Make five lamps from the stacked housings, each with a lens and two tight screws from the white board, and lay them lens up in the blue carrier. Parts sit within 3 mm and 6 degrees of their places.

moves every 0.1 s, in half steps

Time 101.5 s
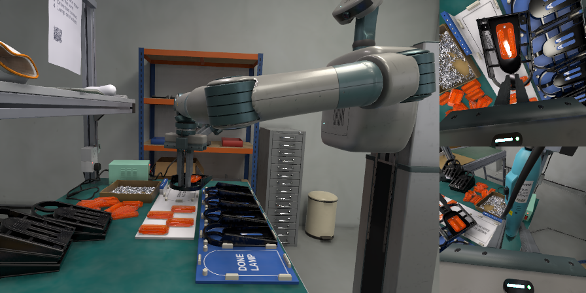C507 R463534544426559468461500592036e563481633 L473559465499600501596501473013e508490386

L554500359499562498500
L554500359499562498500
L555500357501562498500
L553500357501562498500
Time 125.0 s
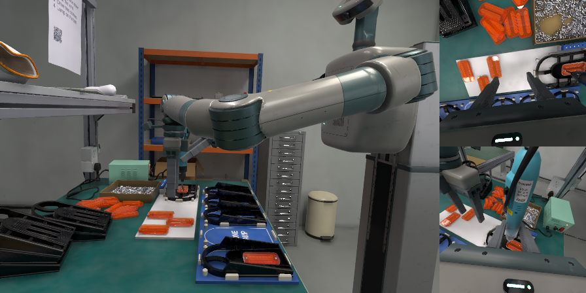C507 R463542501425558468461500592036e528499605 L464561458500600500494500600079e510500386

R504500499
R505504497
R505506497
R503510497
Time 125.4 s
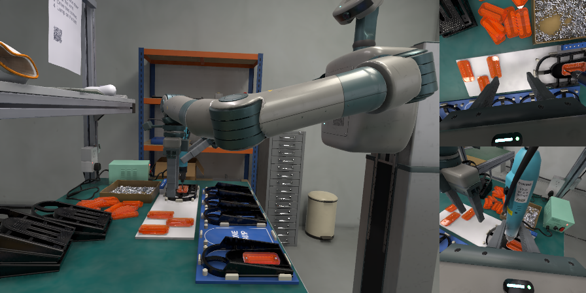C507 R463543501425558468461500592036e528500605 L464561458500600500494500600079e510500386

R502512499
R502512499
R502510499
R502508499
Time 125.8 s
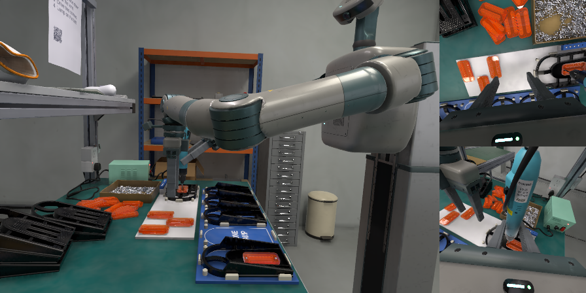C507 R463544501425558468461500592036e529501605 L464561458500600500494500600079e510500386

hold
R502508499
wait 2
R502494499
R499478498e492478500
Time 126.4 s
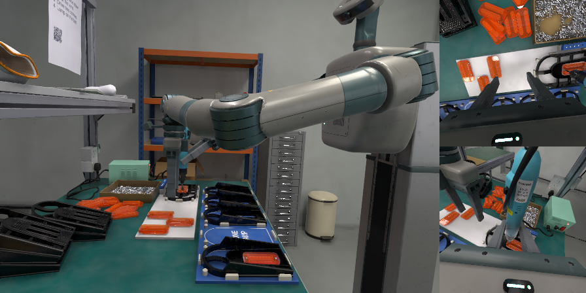C507 R463544501425558468461500592036e529501605 L464561458500600500494500600079e510500386

R481460501
R459448506500498500500
R431444510
R416454513
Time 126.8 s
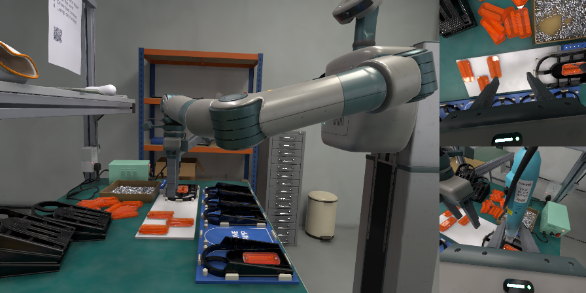C507 R455537502426559468461500592036e527495606 L464561458500600500494500600079e510500386

R420466512
R440476509
R467488506
R487496501
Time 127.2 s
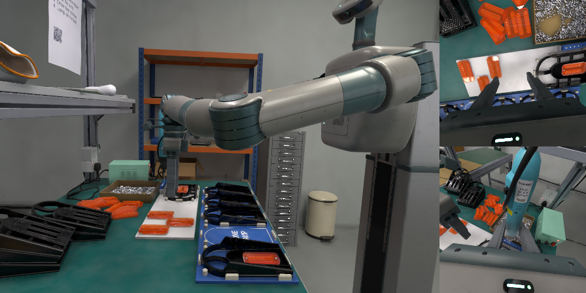C507 R444535504426559468460501592036e525491605 L464561458500600500494500600079e510500386

hold
R502498499
hold
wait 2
R502500501
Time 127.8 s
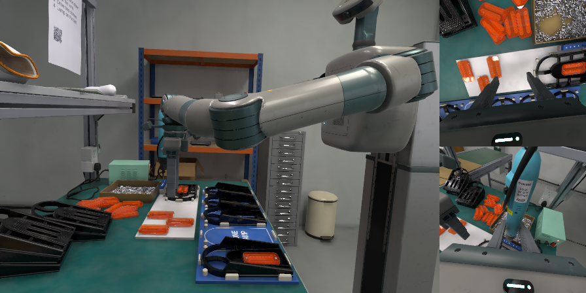C507 R444535504425558468461500592036e526491605 L464561458500600500494500600079e510500386

R500506500
R500510500
R501510498
R502506499
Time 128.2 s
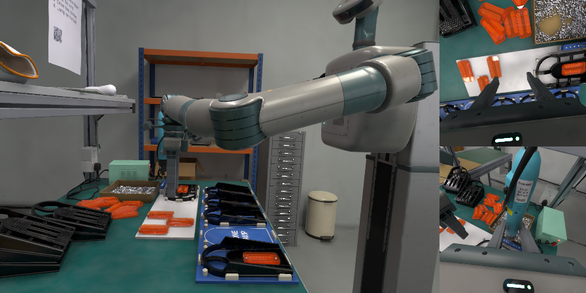C507 R444538504425558468461500592036e526492605 L464561458500600500494500600079e510500386

hold
R504484499
R508472502
R527470516
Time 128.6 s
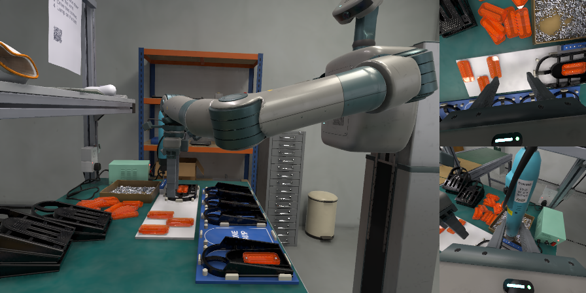C507 R444536505425558468461500592036e526492605 L464561458500600500494500600079e510500386

R552478531502500501500
R573494545
R582506551e554498552
R577512546e553500548
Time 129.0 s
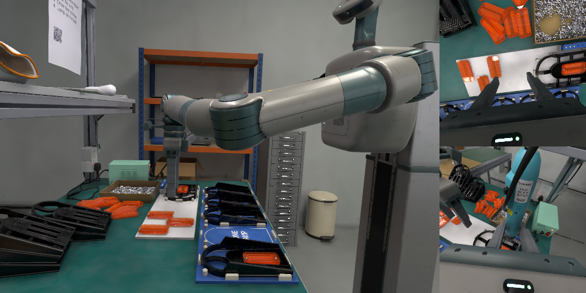C507 R456535513425558468461500592036e533491613 L464561458500600500494500600079e510500386

R562514538
R539512523500500500500
R520510510
R508506500
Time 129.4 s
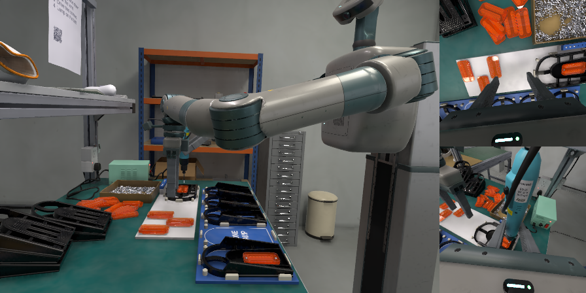C507 R462538517425559468461500592036e539491618 L464561458500600500494500600079e510500386

R502504499
R502504499
R502502499
R504500499
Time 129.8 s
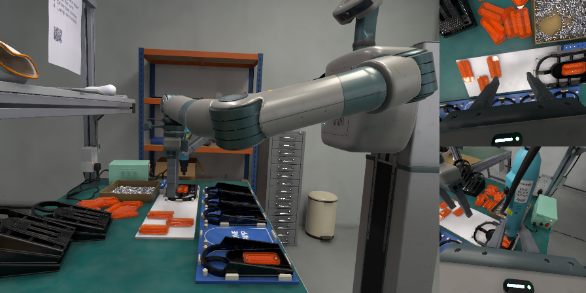C507 R462540517425559468461500592036e540492618 L464561458500600500494500600079e510500386

hold
hold
hold
R503500497 L504498507500516500460
R501504496 L505500520500536500460
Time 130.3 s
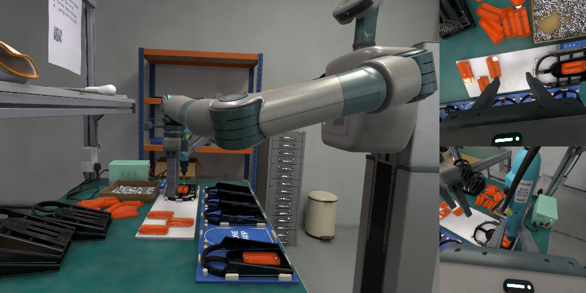C507 R462540517426559468461500592036e540492618 L464561459500600500499500600058e510500386

R501508496 L505502536500562500460
R501508498 L505502551500584500488
R502508499 L507502560500600500500
R504508499 L508502564500606500500e482480557
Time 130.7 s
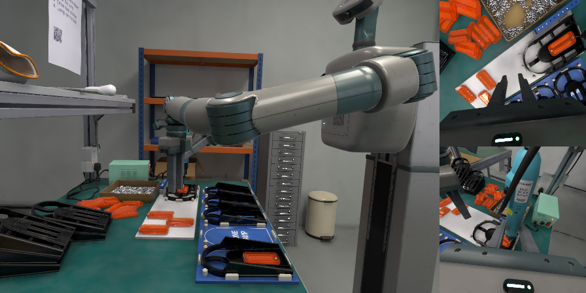C507 R462543517426559468461500592036e540494618 L465562468500600500547500588031e508498393

R504510499 L509504567500608500500
R504510499 L509502567500608500500
R504512499 L508504564502608501500
R502514499 L506504562502602501500
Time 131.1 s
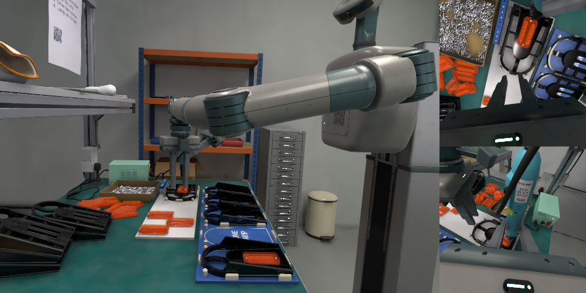C507 R462544517425558468460500592036e540495618 L466563479500600500591500541031e506495403

R502512499 L505504549502586501500
L504500538500564500500
R502510499 L503500519500538500500
L502498509
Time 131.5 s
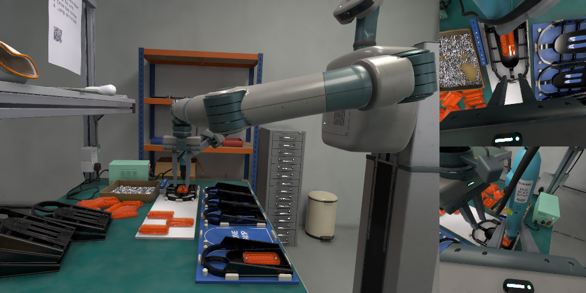C507 R462544517425558468461500592036e540496618 L467563486500600500600500506031e505495410

hold
hold
L501498498
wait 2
R502488499 L498514499500498500500
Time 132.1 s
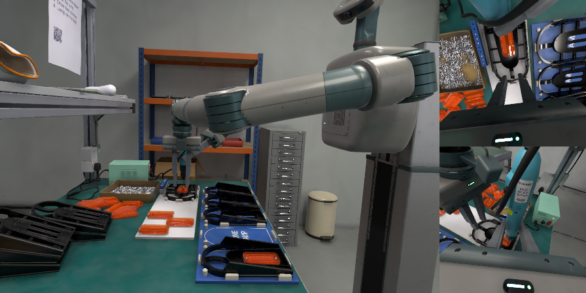C507 R462544517425558468461500592036e541496618 L467563486500600500600500506031e505495410

R503468503 L496528499
R504450532 L499540498
R505438568 L502540499
R507446605 L504540499
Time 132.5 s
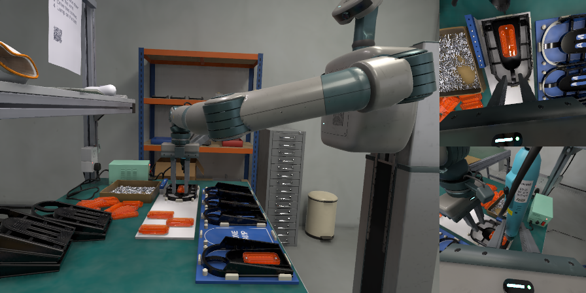C507 R462538524426559468461500592036e544491621 L466570486501600500600499506031e505498410

R509460627 L504536499
R506474618498502501500 L502524499e503510505
R505482590 L502512499
R503488551
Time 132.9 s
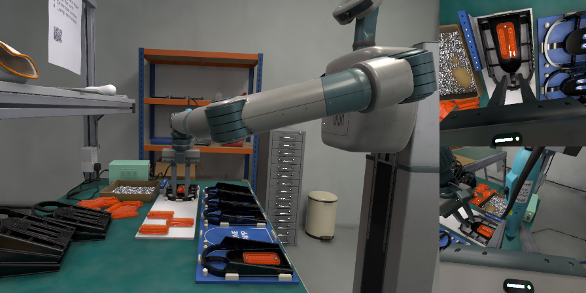C507 R463534543426559468461501592036e561483632 L466574486500600500600500506031e506500411

hold
R503494505
hold
L502498499
L502498499499500502469
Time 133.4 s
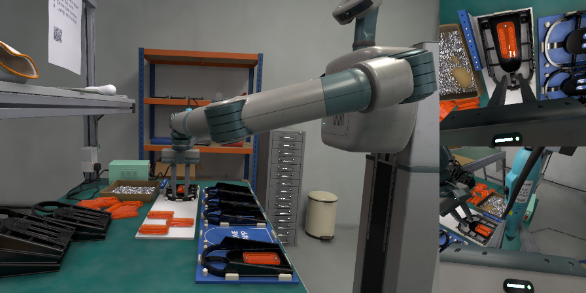C507 R463534544425559468461501592036e564482633 L466574486500600500600500506031e506500411

hold
hold
hold
L502494499
L502474499
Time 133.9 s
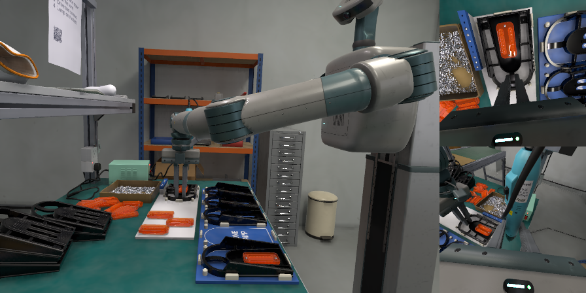C507 R463534545425559468461501592036e564482633 L466574486500600499600500506013e506500411

L503450497
L509422484502508501500
L518412463502522501500
L533432430501544498500
